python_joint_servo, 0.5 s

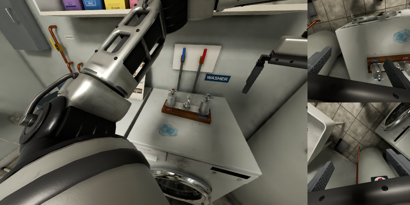R joints -12 133 39 94 -45 104 -151, 358 -310 420, 0 0 -100, 0 100 0, 110. L joints 126 18 -104 78 -57 95 -107, 458 65 333, 0 0 -100, -27 96 0, 110. Torso joints 438. Base. Head 55 38. Camera 90 71 475, 46 64 -61, 82 -58 0
right.servo_j([-0.214, 2.319, 0.678, 1.635, -0.792, 1.813, -2.633])
right.gripper.move(0.110)
left.servo_j([2.191, 0.317, -1.822, 1.366, -0.993, 1.655, -1.872])
left.gripper.move(0.110)
torso.move(0.438)
base.move(0.000, 0.000, 0.000)
head.move(0.953, 0.659)

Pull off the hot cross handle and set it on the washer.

left.servo_j([2.201, 0.600, -1.969, 1.511, -1.062, 1.595, -1.753])
left.gripper.move(0.070)
